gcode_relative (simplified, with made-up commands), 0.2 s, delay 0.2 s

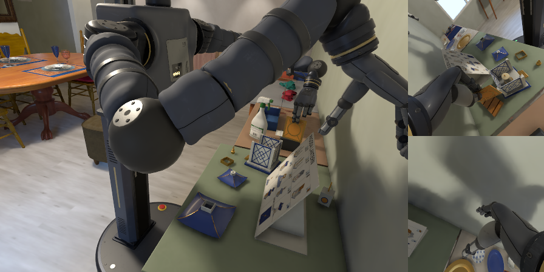R 592 -228 435, 0 0 -100, 100 0 0, 96, tips 15 -12 123, 21 106 124, 4 106 125, -13 107 122, -28 104 102. L 487 338 224, 1 -1 -100, 17 99 -1, 0, tips 14 -36 125, 23 -49 125, 5 -50 125, -10 -42 57, -21 -40 52. Base. Camera 482 -662 607, -33 82 -47, 91 40 6

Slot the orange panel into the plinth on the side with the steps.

T2 G91 G1 X-19.9 Y-5.0 Z8.6 A-0.8 B0.3 C-13.7 S0.0
T2 M100 (little) -0.4 -0.9 -1.0
